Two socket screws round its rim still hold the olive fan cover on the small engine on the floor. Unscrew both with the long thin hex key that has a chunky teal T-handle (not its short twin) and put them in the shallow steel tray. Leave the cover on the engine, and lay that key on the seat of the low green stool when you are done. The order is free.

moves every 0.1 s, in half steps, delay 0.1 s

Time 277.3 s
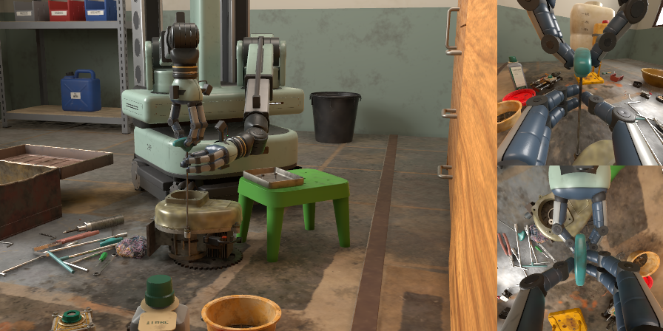C512 R461565610500600500589500453011t500486645i512515646m488513646e457506635 L462580612433511426426500567001t500510646i512492646m488492647e504565680

R501496502500356500500
R501498502500356500500
R500498500500358500500 L501498502
R498498501500382500500
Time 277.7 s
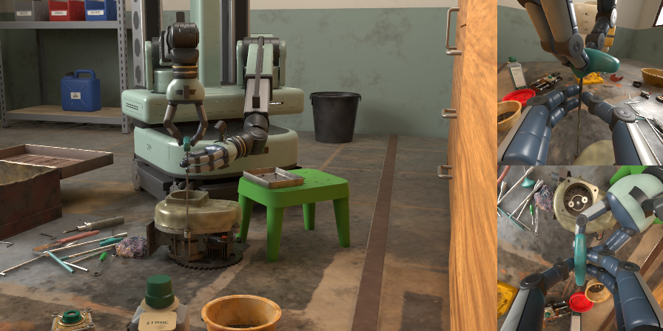C512 R461565611500600500595500533011t500486645i512515646m488513646e457506635 L462580612433511427426500567000t500510646i512492646m488492647e504565680

R498496501500414500500
R498496501500450500500 Li500502500
R500496500
hold
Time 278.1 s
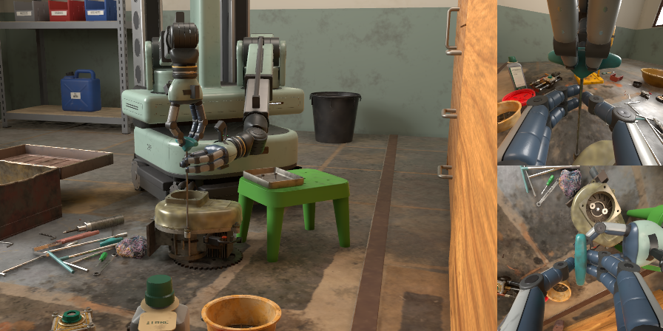C512 R461565611501600500569499572011t500486645i512515646m488514646e457506635 L462580612433511427426500567000t500510646i512493646m488492647e504565680

Rt500516493i500487495
hold
R500498500
Lt500497499i500501500m500502500
R501498497 Lt500499500i500501500m500501500
L503496501t500502500i500498500m500498500
Lt500504500i500496500m500496500
